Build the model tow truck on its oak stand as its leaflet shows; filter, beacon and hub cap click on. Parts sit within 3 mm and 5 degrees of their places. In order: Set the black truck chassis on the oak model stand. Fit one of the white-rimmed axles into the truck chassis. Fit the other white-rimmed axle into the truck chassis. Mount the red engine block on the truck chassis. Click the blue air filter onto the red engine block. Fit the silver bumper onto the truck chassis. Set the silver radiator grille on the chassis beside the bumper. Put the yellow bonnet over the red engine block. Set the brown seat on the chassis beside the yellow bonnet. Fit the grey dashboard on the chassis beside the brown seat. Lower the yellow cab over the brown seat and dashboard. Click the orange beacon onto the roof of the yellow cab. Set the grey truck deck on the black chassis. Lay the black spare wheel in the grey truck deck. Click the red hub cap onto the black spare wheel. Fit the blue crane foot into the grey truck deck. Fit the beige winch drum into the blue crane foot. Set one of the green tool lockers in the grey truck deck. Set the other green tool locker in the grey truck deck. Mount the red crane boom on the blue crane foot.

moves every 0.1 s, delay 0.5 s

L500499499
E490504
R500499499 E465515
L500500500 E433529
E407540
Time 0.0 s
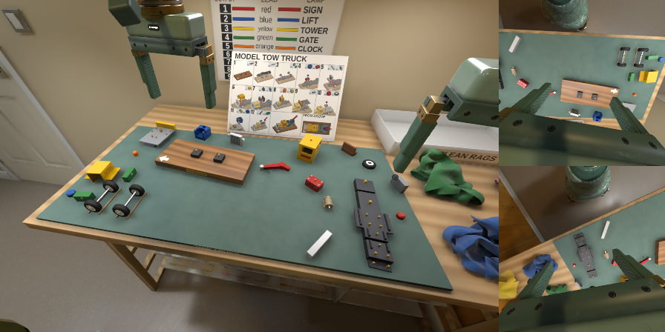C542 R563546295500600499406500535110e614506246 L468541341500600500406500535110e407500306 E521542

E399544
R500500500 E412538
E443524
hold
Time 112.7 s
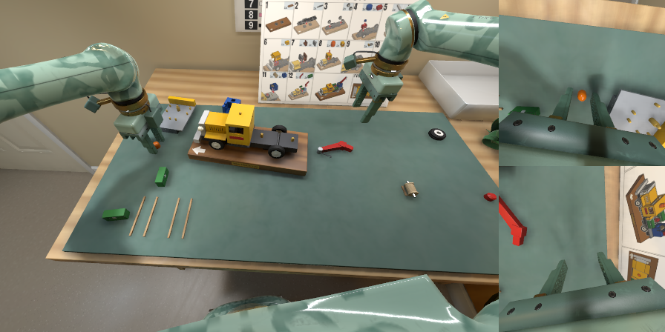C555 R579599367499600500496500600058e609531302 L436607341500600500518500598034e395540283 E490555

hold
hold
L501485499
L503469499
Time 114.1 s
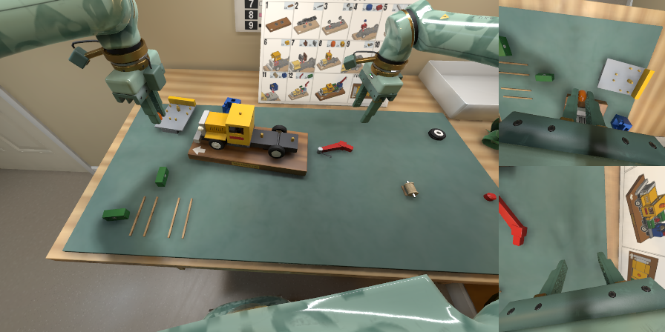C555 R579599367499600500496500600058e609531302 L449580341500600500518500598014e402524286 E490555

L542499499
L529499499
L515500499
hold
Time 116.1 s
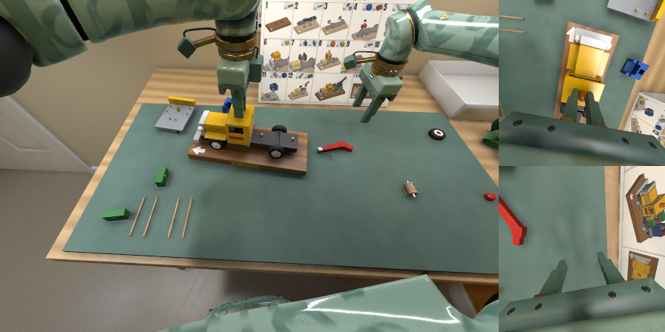C555 R579599367499600500496500600058e609531302 L494577341500600500518500598014e437520296 E490555

hold
hold
hold
hold
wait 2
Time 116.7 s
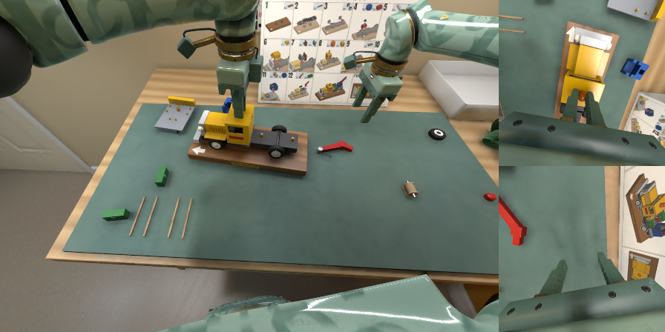C555 R579599367499600500496500600058e609531302 L494577341500600500518500598014e437520296 E490555

L499499499500500500515
L499499499500500500510
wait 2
L500492500
L499478500
L486472500500506500500
L463477501500515500500
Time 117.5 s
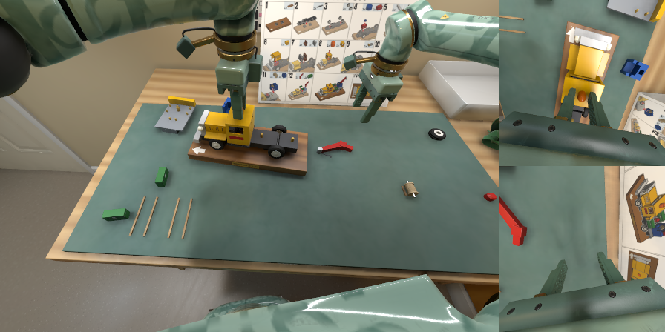C555 R579599367499600500496500600058e609531302 L493577341500600500518500598024e437520296 E490555

L445486502500521500540e457497494
L438494502500523500540
L437498502500524500540
L437500502500524501537
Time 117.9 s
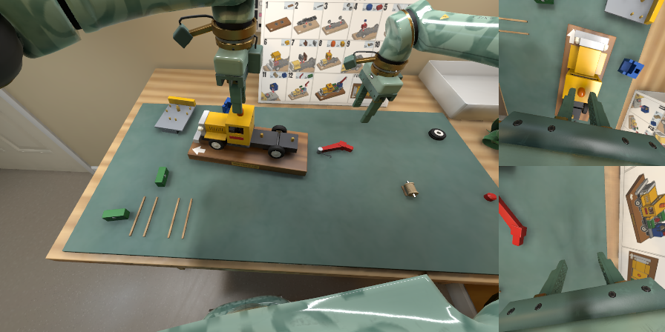C555 R579599367499600500496500600058e609531302 L493571341500600500519500598024e437518296 E490555

L436500503500525501500
L437500503500525501500
L437500503500524501500
L437500502500524501500
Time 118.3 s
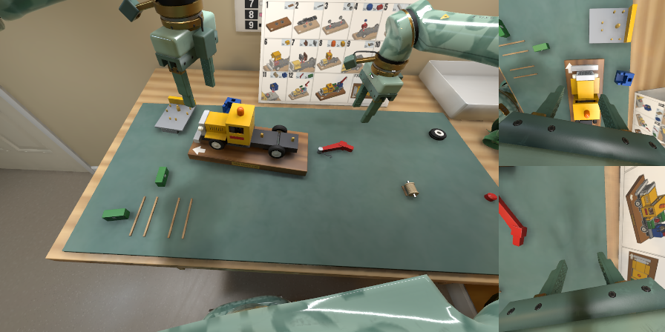C555 R579599367499600500496500600058e609531302 L470566342501600500547500588076e421516293 E490555

L437500502500524501500
L437500503500524501500
L437500503500524501500
L437501502500524501500
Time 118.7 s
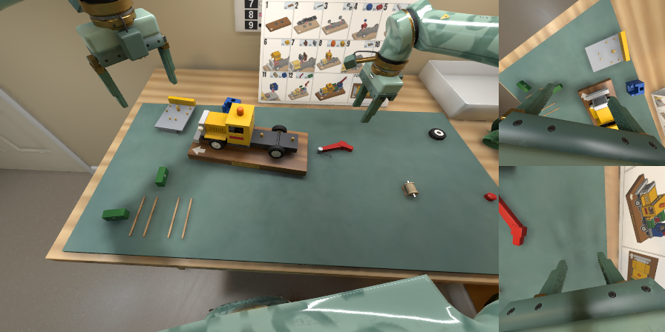C555 R579599367499600500496500600058e609531302 L443566343500600500576500565101e403522287 E490555

L442509502500522501500
L451525502500519500500
L466540501500513500500
L484549500500506501500
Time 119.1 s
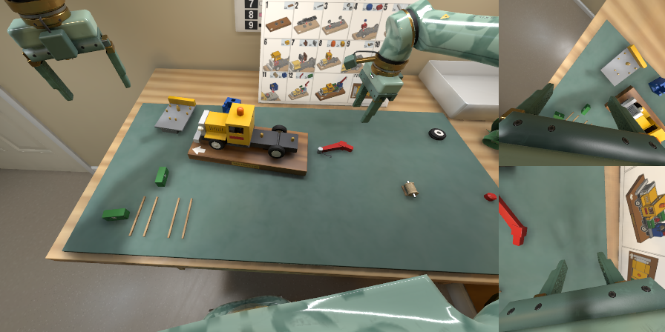C555 R579599367499600500496500600058e609531302 L417566344500600500594500534101e392528280 E490555

L496545500
L501535500
L501521500
L501509500
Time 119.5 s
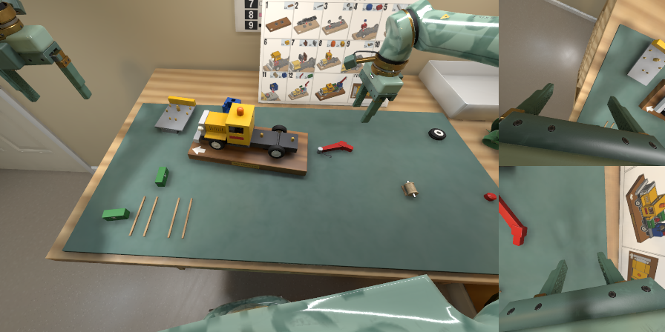C555 R579599367499600500496500600058e609531302 L394573345501600499600499504101e387535276 E490555

hold
hold
hold
hold
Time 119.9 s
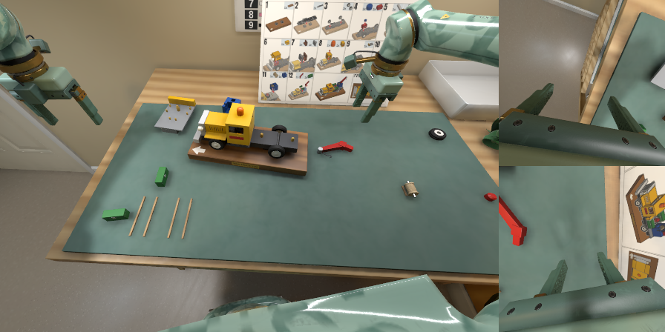C555 R579599367499600500496500600058e609531302 L391590345500600499600500501101e386546275 E490555

B500499499
B502493489
B504482472
B505472456
B506465446
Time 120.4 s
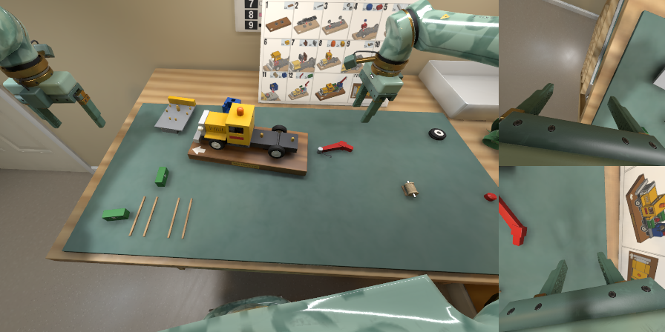C555 R579599367499600500496500600058e609531302 L392591345500600500600500501101e386548274 E490555

R502500499500500500500 B506464443
B505469450
B504478465
L497500498 B502489484
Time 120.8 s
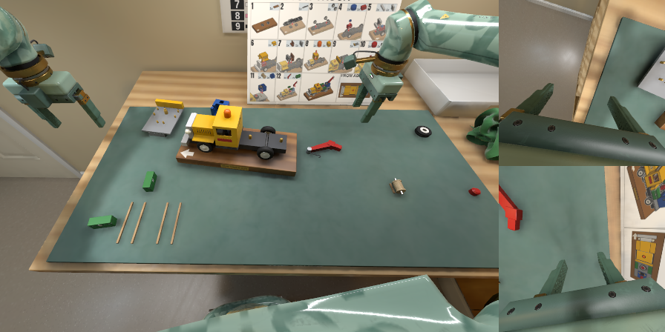C555 R579599367500600500496500600058e607531304 L392592345500600500600500501101e384548272 E490555

hold
hold
hold
hold
